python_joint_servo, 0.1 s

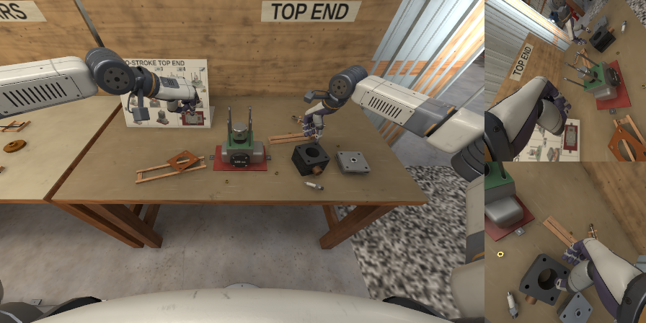R joints 85 46 -86 81 80 -74 20, 622 -264 125, -32 -10 -94, 91 25 -34, 42, tips 15 18 125, 21 75 126, 4 75 125, -13 76 122, -27 78 109. L joints 111 55 -109 107 97 -35 -20, 593 159 250, 38 -2 -93, -39 90 -18, 0, tips 21 -44 80, 17 -48 125, 6 -43 75, -10 -40 67, -23 -39 60. Torso joints 706. Base. Head 0 50. Camera 127 0 573, 64 0 -77, 0 -100 0
right.servo_j([1.478, 0.795, -1.493, 1.411, 1.398, -1.289, 0.353])
right.gripper.move(0.042)
right.move_thumb(0.015, 0.018, 0.125)
right.move_index(0.021, 0.075, 0.126)
right.move_middle(0.004, 0.075, 0.125)
right.move_ring(-0.013, 0.076, 0.122)
right.move_little(-0.027, 0.078, 0.109)
left.servo_j([1.942, 0.963, -1.897, 1.865, 1.695, -0.608, -0.351])
left.gripper.move(0.000)
left.move_thumb(0.021, -0.044, 0.080)
left.move_index(0.017, -0.048, 0.125)
left.move_middle(0.006, -0.043, 0.075)
left.move_ring(-0.010, -0.040, 0.067)
left.move_little(-0.023, -0.039, 0.060)
torso.move(0.706)
base.move(0.000, 0.000, 0.000)
head.move(-0.001, 0.879)

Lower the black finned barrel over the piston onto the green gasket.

right.gripper.move(0.041)
right.move_index(0.021, 0.075, 0.125)
left.servo_j([1.823, 1.021, -1.793, 1.746, 1.966, -0.547, -0.517])
head.move(-0.002, 0.879)
